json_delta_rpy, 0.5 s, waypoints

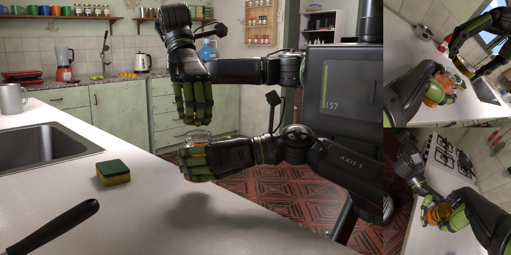R 490 -124 179, -2 -1 -100, 37 93 -2, 56, tips 15 9 124, 21 80 125, 4 80 126, -12 73 122, -27 76 109. L 494 -145 97, 18 -96 -20, -98 -18 0, 50, tips 16 -9 124, 20 -73 125, 4 -74 125, -13 -79 121, -28 -81 109. Camera 915 408 333, -59 -77 -26, -79 61 -2

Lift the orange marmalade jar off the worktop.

{"right": {"position": {"x": -1.3, "y": 0.4, "z": -27.3}, "rotation": {"roll": -0.2, "pitch": 0.3, "yaw": 0.0}, "grip": 0.43, "thumb": {"thumb_x": 0.1, "thumb_y": 4.7, "thumb_z": -0.2}, "index": {"index_x": -0.9, "index_y": -3.1, "index_z": 0.4}, "middle": {"middle_x": 0.1, "middle_y": -1.9, "middle_z": -0.2}, "ring": {"ring_x": 0.0, "ring_y": -0.1, "ring_z": 0.0}, "little": {"little_x": 0.0, "little_y": -0.1, "little_z": 0.0}}, "left": {"position": {"x": -0.1, "y": 0.1, "z": 0.7}, "rotation": {"roll": 0.1, "pitch": 0.1, "yaw": 0.0}, "grip": 0.37, "thumb": {"thumb_x": 0.0, "thumb_y": -34.0, "thumb_z": -5.0}, "index": {"index_x": -0.3, "index_y": 21.9, "index_z": -5.3}, "middle": {"middle_x": 0.6, "middle_y": 12.6, "middle_z": -4.6}, "ring": {"ring_x": 0.5, "ring_y": 6.2, "ring_z": -0.9}, "little": {"little_x": 0.0, "little_y": 4.0, "little_z": 1.0}}}
